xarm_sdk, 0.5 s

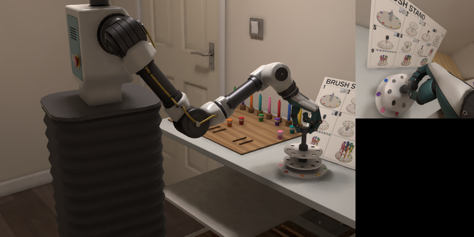R 573 -323 153, 1 1 -100, 90 -43 1, 21, tips 14 29 124, 24 65 125, 6 65 125, -10 40 59, -21 40 53. Base. Camera -415 -1450 691, 40 86 -32, 90 -43 -3
arm.set_servo_cartesian([573.4, -322.8, 153.4, 179.7, -0.6, 64.2])
arm.set_gripper_position(190)
arm.move_thumb(13.9, 28.6, 124.0)
arm.move_index(24.2, 65.2, 125.4)
arm.move_middle(5.8, 64.8, 125.0)
arm.move_ring(-9.9, 40.2, 59.4)
arm.move_little(-21.2, 39.7, 53.5)
base.move(0.0, 0.0, 0.0)

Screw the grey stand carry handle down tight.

arm.set_servo_cartesian([574.5, -323.2, 153.4, 180.2, -0.2, 2.1])
arm.set_gripper_position(61)
arm.move_thumb(17.4, 48.8, 117.4)
arm.move_index(22.2, 52.8, 121.6)
arm.move_middle(5.5, 54.9, 121.2)
arm.move_ring(-9.9, 41.7, 56.5)
arm.move_little(-21.2, 40.7, 51.9)
base.move(0.0, -0.1, 0.0)
